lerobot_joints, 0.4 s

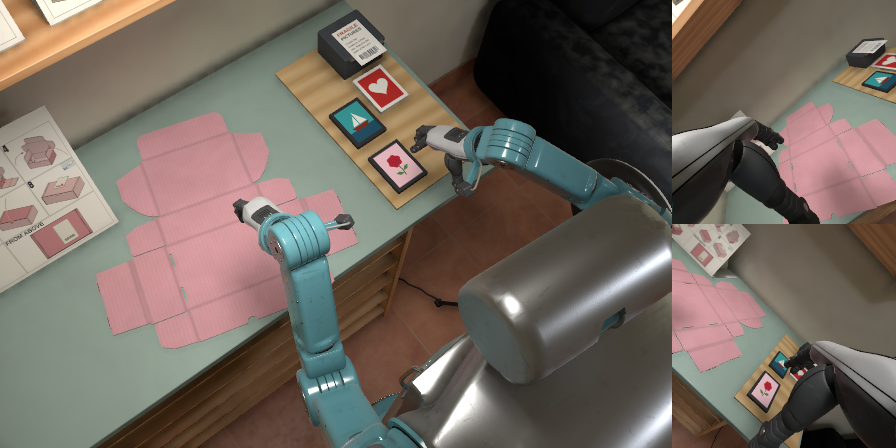R joints 16 37 -16 135 25 -98 36, 403 -251 1063, 0 1 -100, 100 0 0, 96, tips 15 -12 123, 21 106 124, 4 106 125. L joints 32 -10 -19 119 -13 -115 12, 461 97 1128, 0 0 -100, -100 0 0, 96, tips 15 12 123, 21 -106 124, 4 -106 125. Torso joints 439. Base. Camera 42 335 2191, 31 -29 -90, -64 -77 3
{"right_j1.pos": 16.4, "right_j2.pos": 37.3, "right_j3.pos": -16.1, "right_j4.pos": 135.1, "right_j5.pos": 25.4, "right_j6.pos": -98.2, "right_j7.pos": 36.3, "right_grip.pos": 100, "right_thumb_x.pos": 15.0, "right_thumb_y.pos": -12.0, "right_thumb_z.pos": 123.1, "right_index_x.pos": 21.2, "right_index_y.pos": 105.6, "right_index_z.pos": 124.3, "right_middle_x.pos": 4.0, "right_middle_y.pos": 106.3, "right_middle_z.pos": 125.3, "left_j1.pos": 32.2, "left_j2.pos": -9.8, "left_j3.pos": -18.9, "left_j4.pos": 119.1, "left_j5.pos": -12.8, "left_j6.pos": -114.5, "left_j7.pos": 12.4, "left_grip.pos": 100, "left_thumb_x.pos": 15.2, "left_thumb_y.pos": 12.0, "left_thumb_z.pos": 123.1, "left_index_x.pos": 21.2, "left_index_y.pos": -105.7, "left_index_z.pos": 124.2, "left_middle_x.pos": 4.1, "left_middle_y.pos": -106.2, "left_middle_z.pos": 125.3, "t1.pos": 438.6, "forward.pos": 0.0, "left.pos": 0.0, "turn_left.pos": 0.0}

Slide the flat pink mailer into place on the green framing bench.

{"right_j1.pos": 16.1, "right_j2.pos": 37.5, "right_j3.pos": -15.8, "right_j4.pos": 135.2, "right_j5.pos": 25.7, "right_j6.pos": -97.9, "right_j7.pos": 36.2, "right_grip.pos": 100, "right_thumb_x.pos": 15.0, "right_thumb_y.pos": -12.0, "right_thumb_z.pos": 123.1, "right_index_x.pos": 21.2, "right_index_y.pos": 105.6, "right_index_z.pos": 124.3, "right_middle_x.pos": 4.0, "right_middle_y.pos": 106.3, "right_middle_z.pos": 125.3, "left_j1.pos": 32.2, "left_j2.pos": -9.9, "left_j3.pos": -19.1, "left_j4.pos": 119.0, "left_j5.pos": -13.0, "left_j6.pos": -114.6, "left_j7.pos": 12.5, "left_grip.pos": 100, "left_thumb_x.pos": 15.2, "left_thumb_y.pos": 12.0, "left_thumb_z.pos": 123.1, "left_index_x.pos": 21.2, "left_index_y.pos": -105.7, "left_index_z.pos": 124.2, "left_middle_x.pos": 4.1, "left_middle_y.pos": -106.2, "left_middle_z.pos": 125.3, "t1.pos": 438.6, "forward.pos": 15.4, "left.pos": 80.5, "turn_left.pos": -2.4}
